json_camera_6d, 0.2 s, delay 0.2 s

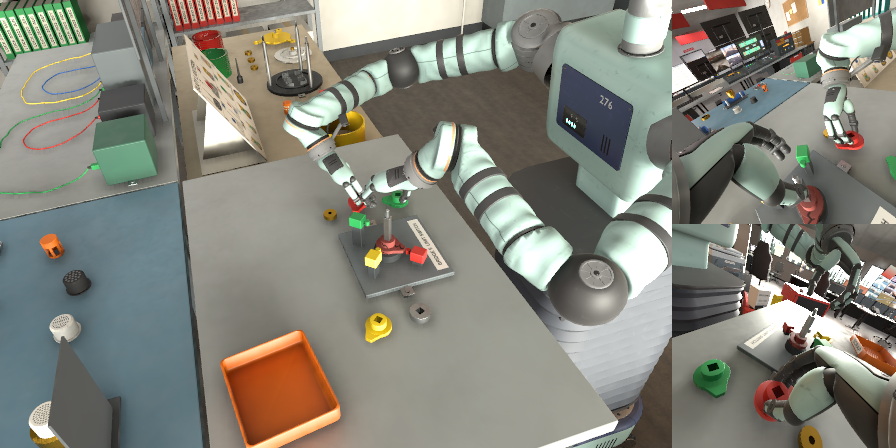R 48 -66 1150, 44 61 67, 31 59 -74, 23, tips 13 21 104, 20 56 105, 5 57 105. L 98 -46 971, 6 44 89, 100 -7 -4, 42, tips 12 -12 104, 20 -67 105, 6 -66 105. Base. Camera 754, -7 -76 -65
{"right": {"position": [0.048, -0.066, 1.150], "rotation": [0.844, -0.531, -0.070, 0.311, 0.593, -0.743], "gripper": 0.023, "thumb": [0.013, 0.021, 0.104], "index": [0.020, 0.056, 0.105], "middle": [0.005, 0.057, 0.105]}, "left": {"position": [0.098, -0.046, 0.971], "rotation": [-0.043, -0.895, 0.445, 0.997, -0.067, -0.039], "gripper": 0.042, "thumb": [0.012, -0.012, 0.104], "index": [0.020, -0.067, 0.105], "middle": [0.006, -0.066, 0.105]}, "base": [0.000, 0.000, 0.000]}

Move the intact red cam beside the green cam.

{"right": {"position": [0.056, -0.071, 1.159], "rotation": [0.802, -0.598, 0.002, 0.423, 0.565, -0.709], "gripper": 0.008, "thumb": [0.014, 0.042, 0.098], "index": [0.019, 0.045, 0.102], "middle": [0.005, 0.047, 0.102]}, "left": {"position": [0.098, -0.046, 0.970], "rotation": [-0.043, -0.895, 0.445, 0.997, -0.067, -0.039], "gripper": 0.042, "thumb": [0.012, -0.012, 0.104], "index": [0.020, -0.067, 0.105], "middle": [0.005, -0.067, 0.105]}, "base": [0.000, 0.000, 0.000]}
